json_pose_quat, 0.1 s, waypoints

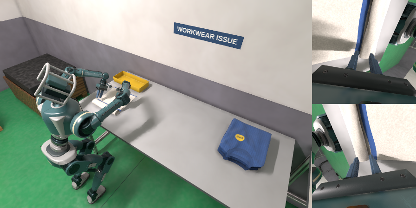R 442 -100 854, -63 0 -78, 78 -1 -63, 30. L 439 152 850, -60 0 -80, -80 -1 60, 31. Base. Camera -340 -1067 1923, 62 43 -66, 58 -82 0
{"right": {"position": [0.442, -0.100, 0.854], "rotation": [0.234, -0.669, -0.665, 0.235], "gripper": 0.030}, "left": {"position": [0.439, 0.152, 0.850], "rotation": [0.224, 0.673, -0.668, -0.224], "gripper": 0.031}, "base": [0.000, 0.000, 0.000]}

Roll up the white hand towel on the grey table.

{"right": {"position": [0.432, -0.101, 0.868], "rotation": [0.112, -0.700, -0.696, 0.114], "gripper": 0.040}, "left": {"position": [0.430, 0.152, 0.866], "rotation": [0.103, 0.702, -0.698, -0.100], "gripper": 0.040}, "base": [0.001, 0.000, 0.000]}
